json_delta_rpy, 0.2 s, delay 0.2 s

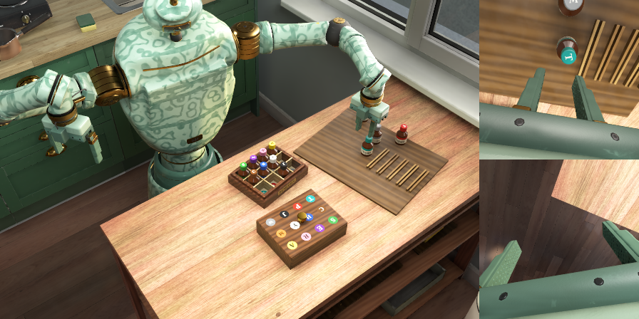R 362 -392 329, -1 1 -100, 74 67 0, 110. L 497 462 124, -1 0 -100, 96 29 -1, 38. Base. Camera 1412 -433 1237, -64 31 -71, 47 88 -4

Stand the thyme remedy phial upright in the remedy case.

{"left": {"position": {"x": 0.5, "y": 3.9, "z": -3.5}}}
